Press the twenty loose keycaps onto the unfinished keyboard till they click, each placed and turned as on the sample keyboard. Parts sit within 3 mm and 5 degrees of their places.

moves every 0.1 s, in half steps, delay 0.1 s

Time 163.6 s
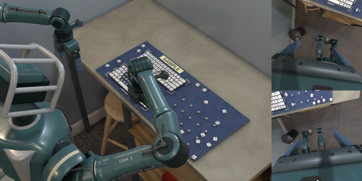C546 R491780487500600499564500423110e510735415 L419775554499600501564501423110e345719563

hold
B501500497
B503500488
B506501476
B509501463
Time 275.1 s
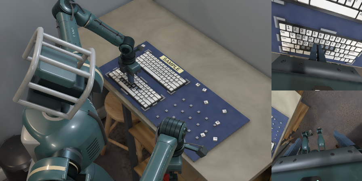C546 R512780424500600500495500400110e477735358 L473841589499600500561501421000e416738592

hold
L500504500
L498510499
L498516499
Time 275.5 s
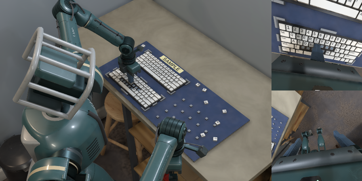C546 R512780424500600500495500400110e477735358 L473842589499600500561501420000e416739593

L498518499
L498522499
hold
hold
hold
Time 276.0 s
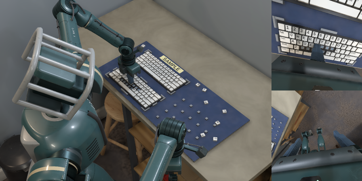C546 R512780423500600500495500400110e477735358 L473843589500600501561501421000e417739593

L498500499
L503482497499498502524
L529474488499490502500
L559474474500478500500
L592482460500466500500e549562529
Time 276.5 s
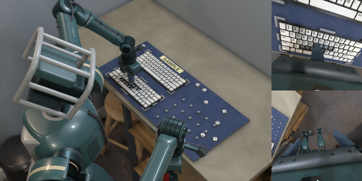C546 R512779424500600500495500400110e477735358 L477839588499600500565501424000e419741594

L615486451500458500500
L627486445500454500500
L627490445500452500500
L627496445500452500500
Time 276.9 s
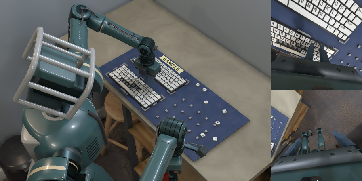C546 R512779424500600500495499400110e477735358 L501836577499600500584501446024e436761599

L627500445501452498500
L627506443501452498500
L629510444501452498500
L629514444500452500500
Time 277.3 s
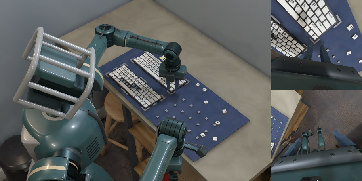C546 R512779424500600499495499400110e477735358 L527836566499600500598501478024e461785591

L623518447501454498500e614546421
L604518455501462498500e593524427
L581516466503472497500e569510440
L551512480503482497500
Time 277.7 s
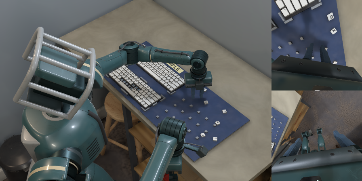C546 R512779424500600499495499400110e477735358 L551839555498600500600502509024e481792576

L528510492501490498500
L511506499
hold
L500500500
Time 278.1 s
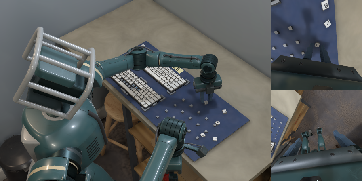C546 R512780424500600499495499400110e477735358 L556841553498600501599502515024e484792573

hold
hold
L500512500
L500520500
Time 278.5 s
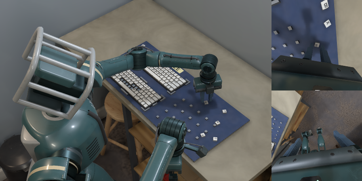C546 R512780424500600500495500400110e477735358 L556841553499600501599501515024e484792573

L500518500
L500508500
hold
hold
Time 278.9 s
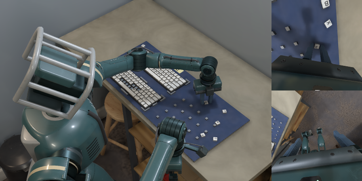C546 R512780424500600500495500400110e477735358 L556844553499600501599501515024e484793572

L499500502500500500489
hold
hold
L500502500500500500496
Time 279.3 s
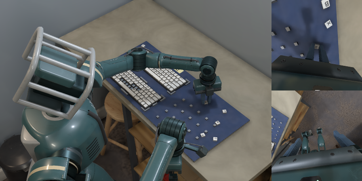C546 R512780424500600500495500400110e477735358 L556844554499600501599501515015e484793573

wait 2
L500486500
L497472500500504500500
L479470509501522498500
L452478520500546500500
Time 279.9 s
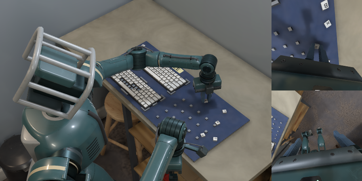C546 R512780424500600500495500400110e477735358 L554840554499600501600501509015e483792574

L423482532500572500500
L404484539500590500500
L394486544502598501500
L393488543500602503500
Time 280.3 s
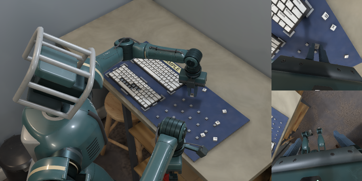C546 R512780424500600500495500400110e477735358 L536837562500600502588501452015e466787588

L393492543500602503500
L393496543500602503500
L393498543500602503500
L394502541499602502500
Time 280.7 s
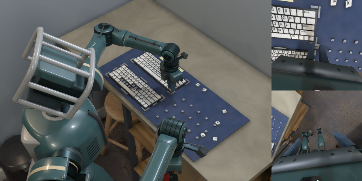C546 R512780424500600500495500400110e477735358 L514835571500600502532502405015e445771598

L394506541499602502500e404400508
L394508541499602502500e410404495
L394512541499600502500
L397516541500598503500
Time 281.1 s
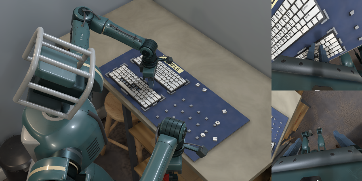C546 R512780424500600500495500400110e477735358 L492837579500600501461501408015e426751598

L412516536502584501500
L434512528500564500500
L460510516499540502500
L479506509500522503500
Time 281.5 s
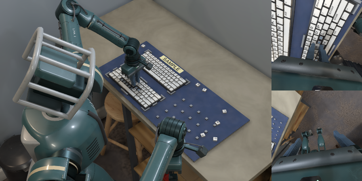C546 R512779424500600500495500400110e477735358 L477840585500600500423500436015e417741594

L492504504502510501500
hold
hold
hold
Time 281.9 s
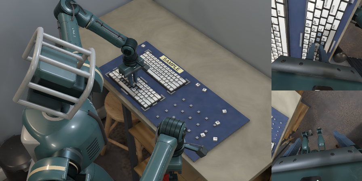C546 R512780424500600500495500400110e477735358 L476840586499600501421500439015e417740593

L500506500
L497512500
L499512502
L500506500500500500510
L500502500500500500506
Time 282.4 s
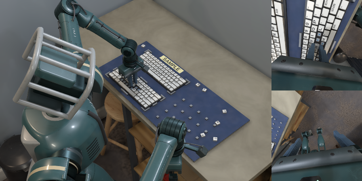C546 R512780424500600500495500400110e477735358 L476842586499600501421500439015e418741594

hold
hold
hold
L500496500
L500494500
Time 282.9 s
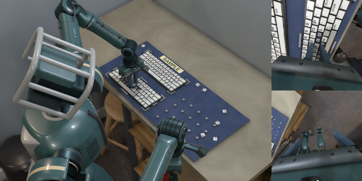C546 R512780424500600500495500400110e477735358 L476842586499600501421500439021e418741594

hold
L501498498
hold
hold
L500500500500500500479
